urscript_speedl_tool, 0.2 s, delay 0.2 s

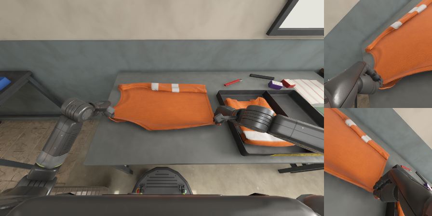R 285 491 282, 0 100 -1, 0 1 100, 0, tips 16 42 125, 22 55 126, 6 53 126, -12 47 122, -27 49 109. L -282 507 329, 0 100 -1, 0 -1 -100, 0, tips 16 -45 124, 22 -51 126, 7 -52 126, -12 -47 122, -28 -49 109. Base. Head 0 50. Camera 560, 0 80 60, 100 0 0

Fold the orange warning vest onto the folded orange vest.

speedl(in_tool([0.000, 0.041, -0.041, 0.02, 0.00, 0.00]), a=5) # right
rq_move(255) # right
set_thumb([0.000, 0.000, 0.000]) # right
set_index([0.000, 0.000, 0.000]) # right
set_middle([0.000, 0.000, 0.000]) # right
set_ring([0.000, 0.000, 0.000]) # right
set_little([0.000, 0.000, 0.000]) # right
speedl(in_tool([0.001, -0.028, -0.034, -0.02, 0.00, 0.04]), a=5) # left
rq_move(255) # left
set_thumb([0.000, 0.000, 0.000]) # left
set_index([0.000, 0.000, 0.000]) # left
set_middle([0.000, 0.000, 0.000]) # left
set_ring([0.000, 0.000, 0.000]) # left
set_little([0.000, 0.000, 0.000]) # left
set_base([0.000, 0.000, 0.00])
set_head([0.00, 0.00])
